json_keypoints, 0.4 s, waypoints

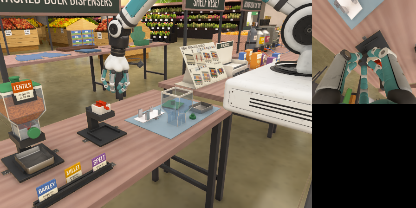R 705 157 198, 19 5 -98, -5 100 4, 26, tips 0 -21 147, 27 -9 147, 11 16 147, -13 18 146, -27 -9 147. Base. Camera -86 694 480, 66 -66 -36, -71 -71 -1
{"arm": {"points": [682.4, 151.5, 315.6, 706.5, 134.2, 197.1, 704.4, 179.7, 198.9], "thumb": [0.0, -20.9, 146.7], "index": [27.3, -9.0, 147.0], "middle": [11.0, 15.8, 147.0], "ring": [-12.9, 18.1, 146.4], "little": [-27.3, -9.1, 147.1]}, "base": [0.0, 0.0, 0.000]}

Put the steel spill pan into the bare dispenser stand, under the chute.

{"arm": {"points": [644.5, 7.5, 304.4, 698.6, -15.4, 197.1, 697.6, 32.1, 197.0], "thumb": [0.0, -21.9, 146.8], "index": [21.3, -7.0, 147.0], "middle": [13.0, 17.8, 147.0], "ring": [-12.8, 18.2, 146.2], "little": [-21.3, -7.1, 147.0]}}
